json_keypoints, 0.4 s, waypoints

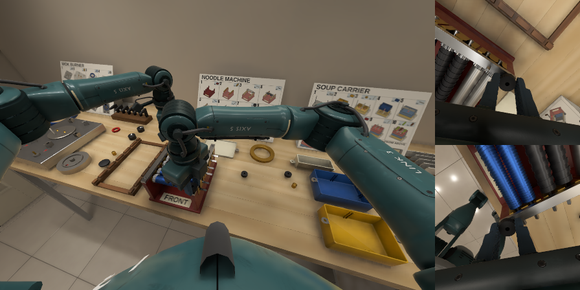R 333 69 141, 0 0 -100, 87 -50 0, 24. L 559 174 143, 0 1 -100, 99 14 0, 25. Base. Head 0 42. Camera 112 0 492, 74 0 -67, 0 -100 0
{"right": {"points": [334.0, 69.1, 260.9, 314.1, 79.7, 141.0, 352.7, 57.7, 140.8]}, "left": {"points": [559.1, 173.1, 263.0, 581.1, 177.7, 143.0, 536.7, 171.3, 143.0]}, "base": [0.0, 0.0, 0.000], "head": [-0.001, 0.733]}

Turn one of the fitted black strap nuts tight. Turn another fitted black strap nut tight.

{"right": {"points": [334.5, 70.1, 260.9, 333.1, 78.7, 140.8, 335.6, 58.9, 141.0]}, "left": {"points": [560.3, 171.9, 262.9, 567.3, 164.6, 142.9, 553.0, 178.7, 142.9]}, "base": [0.1, 0.0, 0.000]}
